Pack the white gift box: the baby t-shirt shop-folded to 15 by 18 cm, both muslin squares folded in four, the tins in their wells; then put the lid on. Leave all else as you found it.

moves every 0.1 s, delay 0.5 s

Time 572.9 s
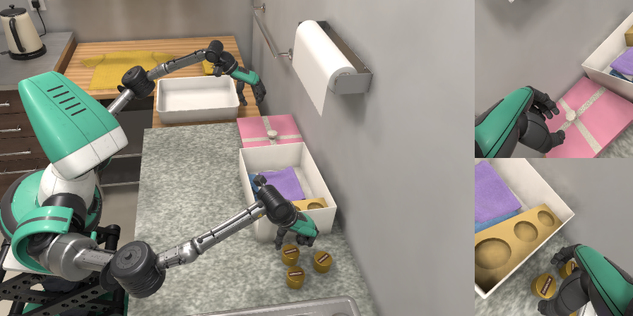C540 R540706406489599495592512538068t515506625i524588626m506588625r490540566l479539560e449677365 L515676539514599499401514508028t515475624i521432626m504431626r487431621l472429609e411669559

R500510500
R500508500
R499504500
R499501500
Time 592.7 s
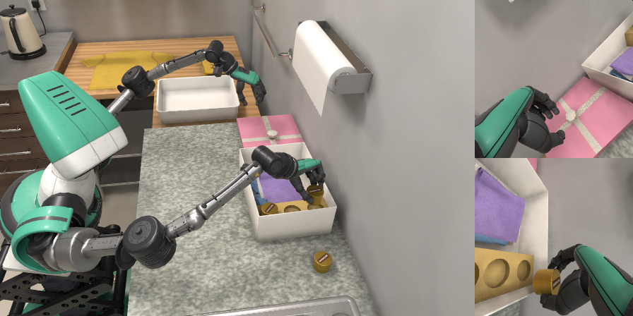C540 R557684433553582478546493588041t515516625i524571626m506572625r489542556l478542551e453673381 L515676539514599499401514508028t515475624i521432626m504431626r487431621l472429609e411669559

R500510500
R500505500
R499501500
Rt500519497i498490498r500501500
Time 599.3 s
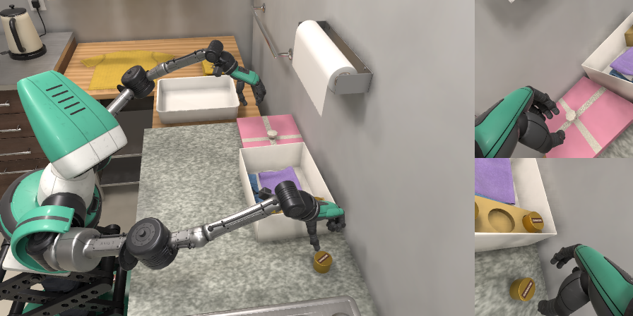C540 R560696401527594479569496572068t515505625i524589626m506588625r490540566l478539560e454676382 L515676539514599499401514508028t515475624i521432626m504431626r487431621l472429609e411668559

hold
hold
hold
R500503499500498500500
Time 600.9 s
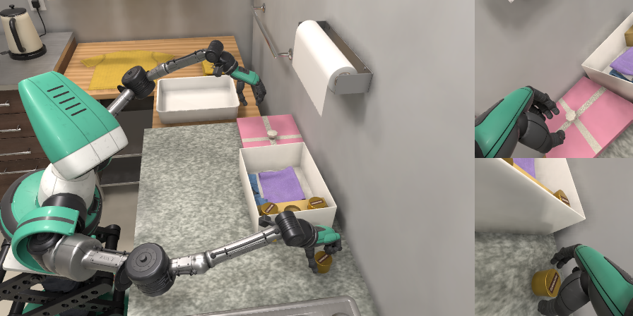C540 R561715399528594480565497576068t515505625i524589626m506588625r490540566l478539560e454686371 L515676539514599499401514508028t515475624i521432626m504431626r487431621l472429609e411669559

Rm500495500
Rt500503500i500497500m500495500
Rt500503500m500495500
Rt500503500m500495500
Rt500503500i500497500m500495500
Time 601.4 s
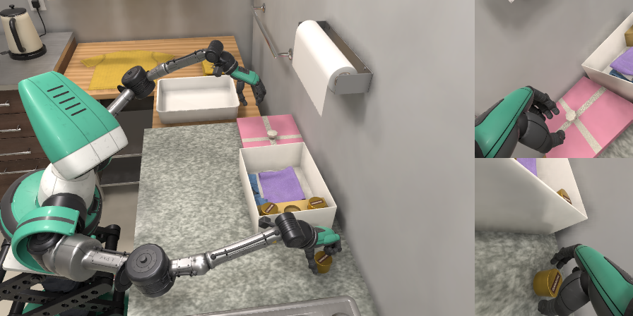C540 R561716399528594480565497576065t515507625i524588626m506586626r490540566l478539560e454686371 L515676539514599499401514508028t515475624i521432626m504431626r487431621l472429609e411669559

Rt500504500m500494500
Ri500497500m500495500
Rt500504500i500496500m500494500
R500500500t500499500i500496500m500494500
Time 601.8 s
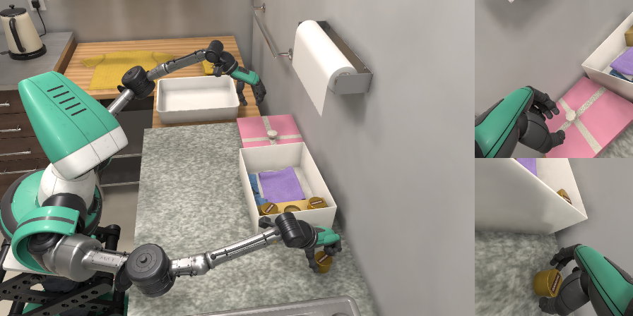C540 R561716399528594480565497576056t515511625i524585626m506579626r490540566l478539560e454686371 L515676539514599499401514508028t515475624i521432626m504431626r487431621l472429609e411669559

Ri500495500m500500499
Ri500494499
Ri500494499
Ri500494500
Ri500496500
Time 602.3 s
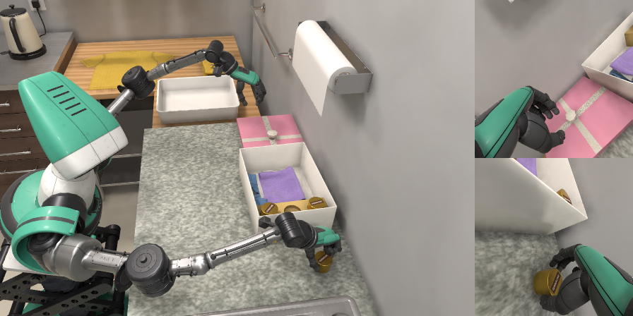C540 R561716399528594480565497576047t515514625i524580626m506573626r490540566l478539560e454686371 L515676539514599499401514508028t515475624i521432626m504431626r487431621l472429609e411669559

Ri500496500
Rt501508499i500498499m500498500
Rt501515498i499496499m500495499r500500497l501501498
Rt501520497i499493498m500493498
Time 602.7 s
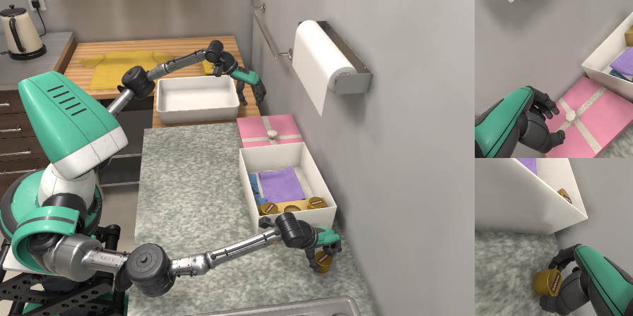C540 R561716399528594480565497576046t515512625i524574625m506573625r490540566l478539560e454686371 L515676539514599499401514508028t515475624i521432626m504431626r487431621l472429609e411669559

Rt501517497i499491498m500493498r500500497l501501497
Rt501518497i499489498m500491498r500500497
Rl501500498
Rr500500497l500500498
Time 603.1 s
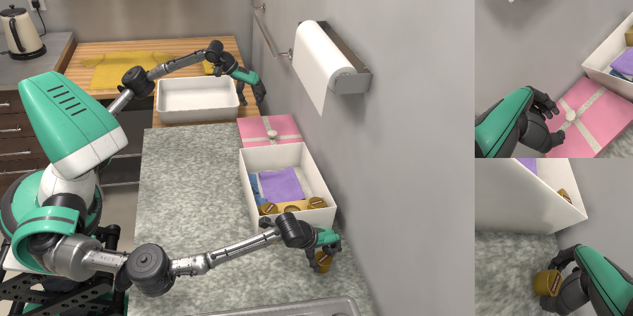C540 R561716399528594480565497576043t515514624i524571625m506572625r490540566l478539559e454686371 L515676539514599499401514508028t515475624i521432626m504431626r487431621l472429609e411669559

Rt501515498i499491498m500493498l500500498
R499497500t501512498i499493498m500494498r500501497l500500498
R499494500r500501497l500501498
R500488500i499493499l500501498
R500481501t501515498i499493499r500501498l500501498
R499476501t501516498i499492499m500493498
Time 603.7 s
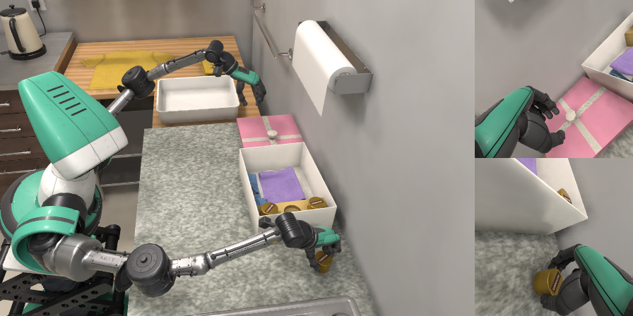C540 R561716399528594480565497576041t515516624i524571625m506572625r490540560l479540555e454686371 L515676539514599499401514508028t515475624i521432626m504431626r487431621l472429609e411669559

R497471501t501518497i499491498r500501499l500501499
R493468503t501513499i499493499m500495499r500501499
R489466505t501515498i499492498m500494498
R486467508t501517498i499491498m500493498r500501499
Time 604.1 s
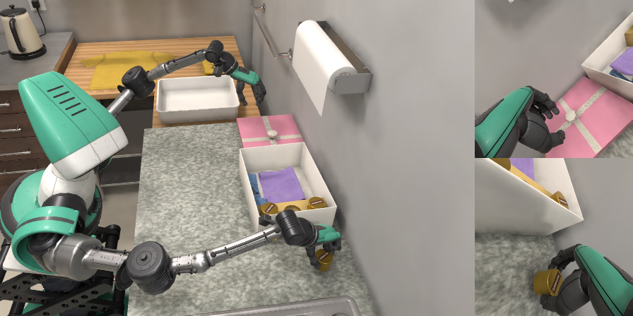C540 R561712399528594480565497576041t515515624i524571625m506571625r490541557l478541552e454685372 L515676539514599499401514508028t515475624i521432626m504431626r487431621l472429609e411669559

R485469510t501519497i499490498m500492497e495484497
R484473515500499500500e494486496
R483475521e495488498
R483481525500499501500e495491500
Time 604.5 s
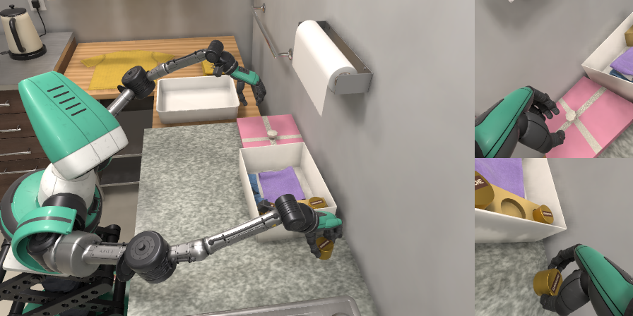C540 R559700400528594480565497576041t515515624i524571625m506572625r490542556l478542551e454680376 L515676539514599499401514508028t515475624i521432626m504431626r487431621l472429609e411669559

R485488529500499501500e497493502
R487495532500498500500e499495503
R489498534
R491502534
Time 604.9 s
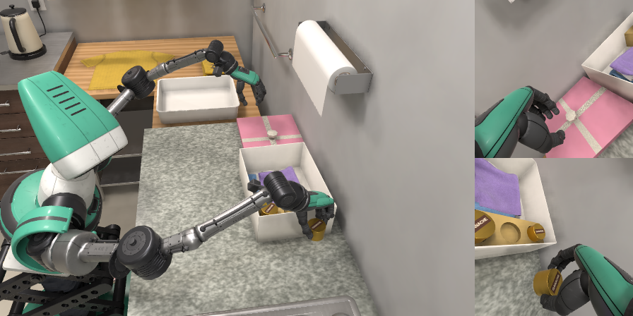C540 R553687406529594480564496576041t515515624i524571625m506571625r490543556l478542551e451674374 L515675539514599499401514508028t515475624i521432626m504431626r487431621l472429609e411668559

R492500534501499500500
R493507528
R495518520
R498525511
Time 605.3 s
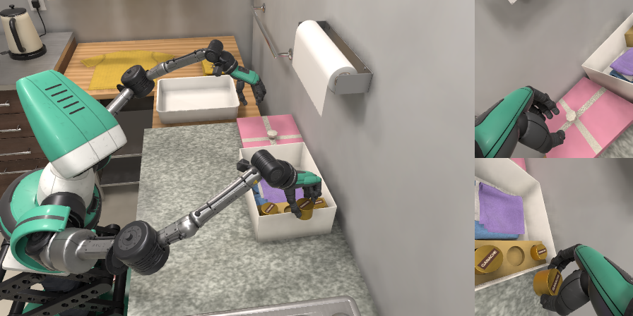C540 R546683419529594481563497578041t515515624i524571625m506571625r490543556l478542551e450670375 L515676539514599499401514508028t515475624i521432626m504431626r487431621l472429609e411668559

R499524504
R499519500
R499513499
R499508500
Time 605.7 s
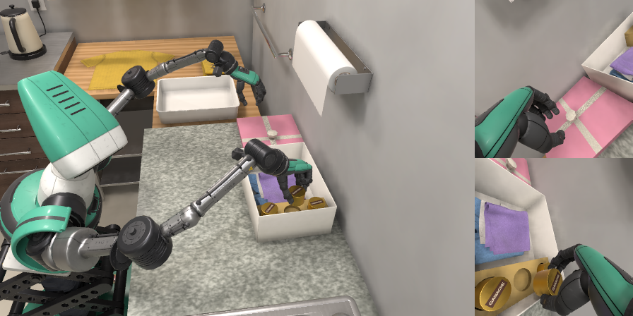C540 R543686432529594481562496578041t515515624i524571625m506571625r490543556l478542551e451671378 L515675539514599499401514508028t515475624i521432626m504431626r487431621l472429609e411668559

hold
hold
hold
hold
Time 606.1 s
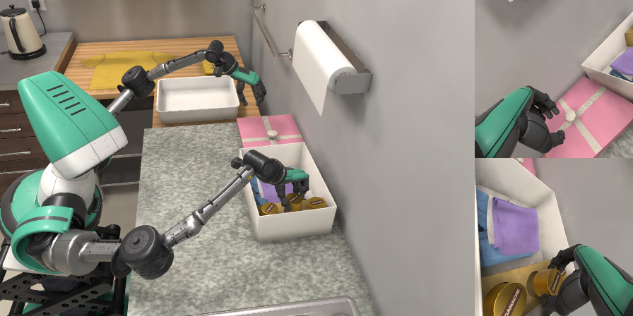C540 R543695434529594481562496578041t515515624i524571625m506571625r490543556l478542551e452675375 L516676539514599499401514508028t515475624i521432626m504431626r487431621l472429609e411668559

R499500499
R499502499e499498498
R499504499e499497498
R499504500e501501499
R499504500e500502498
R500505500
R499503500t503518497
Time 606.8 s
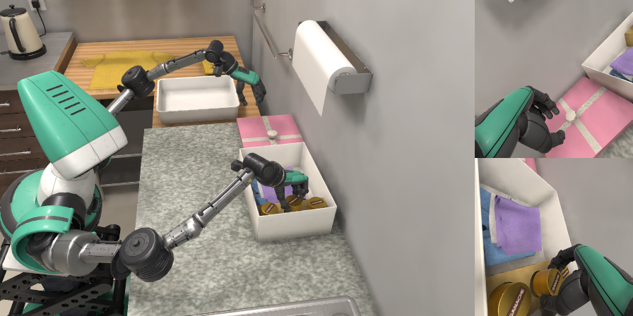C540 R543697434529594482562496578041t515515624i524571625m506571625r490543556l478542551e452676374 L515676539514599499401514508028t515475624i521432626m504431626r487431621l472429609e411668559

R499504500
hold
hold
hold
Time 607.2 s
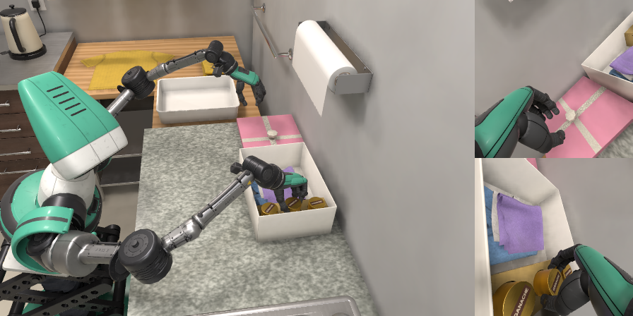C540 R543699434529594481562496578041t514515624i524571625m506572625r490543556l478542551e452676373 L515676539514599499401514508028t515475624i521432626m504431626r487431621l472429609e411669559

hold
Rt501514498i499493498m500494498
Rt500505500i500498500m500498500
Rt500499500i500501500m500501500
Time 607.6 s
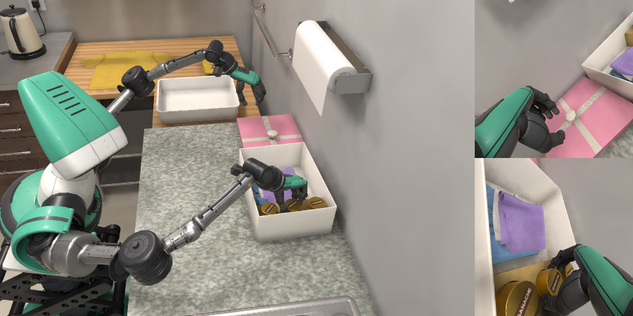C540 R543701434529594482562496578041t515515624i524571625m506571625r490543556l478542551e452677373 L515676539514599499401514508028t515475624i521432626m504431626r487431621l472429609e411669559

Rt500499500i500501500m500501500
Rt500498500i500502500m500502500
Rt500498500i500502500m500502500
Rt500495500i500507500m500507500r500499501l500499501
Rt500497500i499508500m500507500r500499502l500500503
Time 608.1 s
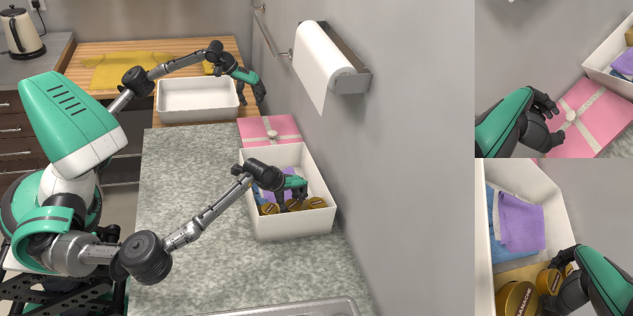C540 R543701434529594481562496578042t515515624i524571625m507572625r490543556l478542551e452677373 L515676539514599499401514508028t515475624i521432626m504431626r487431621l472429609e411669559

Rt500500499r500499505l500499504
Rt500503500r500499504l501498506
Rm500501500r500499507
Rl500500502
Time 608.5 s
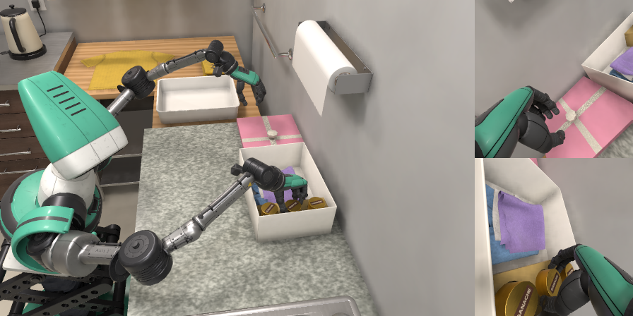C540 R543701434529594482562496578046t515512625i525573626m507574625r490543556l478542551e452677373 L515676539514599499401514508028t515475624i521432626m504431626r487431621l472429609e411669559

Rr500499504l500500502
hold
Rr500500501l501499502
hold
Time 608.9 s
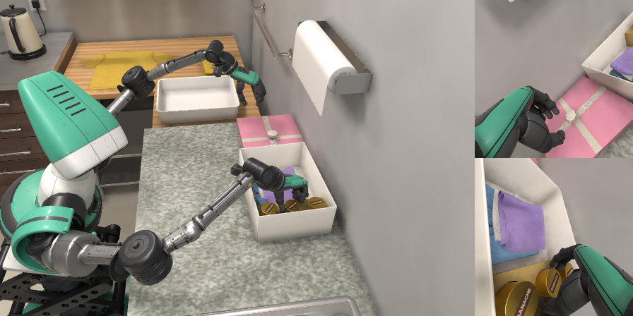C540 R543701434529594481562496578055t515511624i524581626m507581625r490541560l478541555e452677373 L515676539514599499401514508028t515475624i521432626m504431626r487431621l472429609e411669559

R499495500
R499490500
R499482500
R498476499501500500500
R495473495503500501500
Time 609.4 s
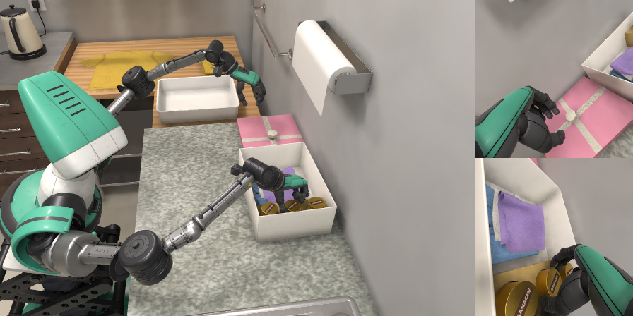C540 R543701434529594481562496578054t515512624i524581626m507581625r490540566l479539559e452677373 L515676539514599499401514508028t515475624i521432626m504431626r487431621l472429609e411669559

R491472490506499501500
R487477481508499501500
R483484472508498502500
R480489465508497503500e485505465
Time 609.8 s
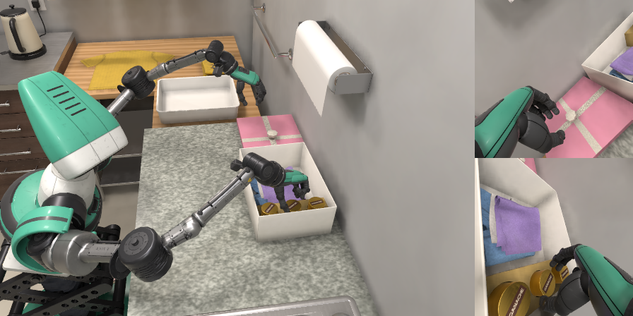C540 R543695434529594482562496578054t515512624i524581626m507581625r490540566l479539560e452675374 L515676539514599499401514508028t515475624i521432626m504431626r487431621l472429609e411669559

R478491461508497503500e481506462
R477495461508497503500
R477498462508497502500
R477503464507497503500
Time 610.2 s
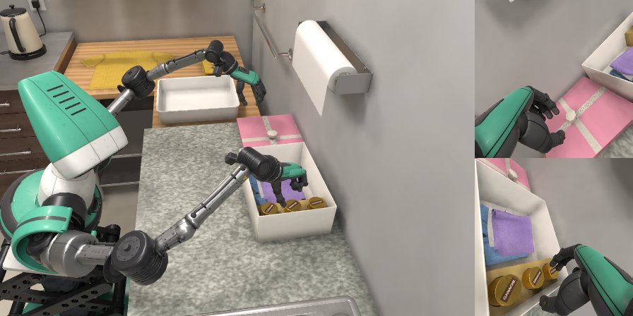C540 R538685429528596491561490578054t515512624i524581626m507581625r490540566l479539560e450673370 L515676539514599499401514508028t515475624i521432626m504431626r487431621l472429609e411669559

R477504466507497503500
R476506467506496503500
R475507467506496502500
R476509467506496502500
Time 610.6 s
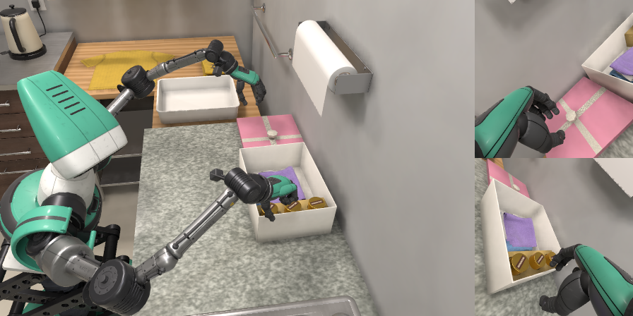C540 R529682413525597504558482579054t515512624i524581626m507581625r490540566l479539560e442676354 L515675539514599499401514508028t515475624i521432626m504431626r487431621l472429609e411668559

R477510468506496502500
R478512470505496502500
R479513473505496501500
R482513477504497501500
